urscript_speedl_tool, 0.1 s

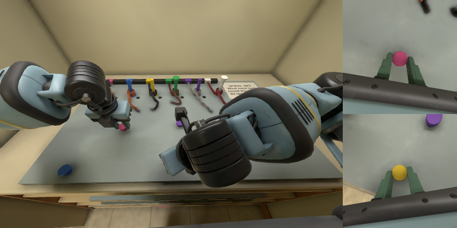R 11 340 152, -24 89 38, 86 1 52, 30. L -183 340 258, -1 98 20, 100 0 2, 30. Base. Head -3 47. Camera 1195, 0 73 68, 100 0 0

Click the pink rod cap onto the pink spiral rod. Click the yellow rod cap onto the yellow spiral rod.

speedl(in_tool([0.230, 0.054, 0.031, 0.00, 0.00, 0.00]), a=5) # right
rq_move(255) # right
speedl(in_tool([0.164, -0.084, -0.036, 0.04, 0.00, -0.17]), a=5) # left
rq_move(255) # left
set_base([0.000, 0.000, 0.00])
set_head([0.00, 0.00])
